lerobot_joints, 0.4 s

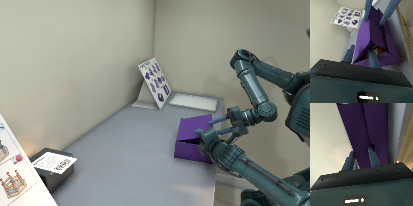R joints 112 2 -114 126 -136 95 39, 420 20 102, 87 2 -49, -49 -2 -87, 40. L joints 56 68 -71 120 121 -13 -115, 465 114 99, 47 -85 -23, -47 -2 -88, 39. Torso joints 253. Base. Camera 441 823 480, 27 -90 -35, -95 -30 5
{"right_j1.pos": 111.6, "right_j2.pos": 2.3, "right_j3.pos": -114.1, "right_j4.pos": 126.3, "right_j5.pos": -136.4, "right_j6.pos": 94.7, "right_j7.pos": 39.1, "right_grip.pos": 37, "left_j1.pos": 56.0, "left_j2.pos": 68.2, "left_j3.pos": -71.2, "left_j4.pos": 120.4, "left_j5.pos": 121.3, "left_j6.pos": -12.9, "left_j7.pos": -115.0, "left_grip.pos": 36, "t1.pos": 253.4, "forward.pos": 0.0, "left.pos": 0.0, "turn_left.pos": 0.0}

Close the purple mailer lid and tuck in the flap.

{"right_j1.pos": 110.5, "right_j2.pos": 11.2, "right_j3.pos": -102.8, "right_j4.pos": 118.0, "right_j5.pos": -108.5, "right_j6.pos": 81.8, "right_j7.pos": 17.6, "right_grip.pos": 36, "left_j1.pos": 48.4, "left_j2.pos": 73.1, "left_j3.pos": -60.2, "left_j4.pos": 119.6, "left_j5.pos": 132.7, "left_j6.pos": -19.5, "left_j7.pos": -125.0, "left_grip.pos": 36, "t1.pos": 253.2, "forward.pos": 0.0, "left.pos": -0.1, "turn_left.pos": 0.0}
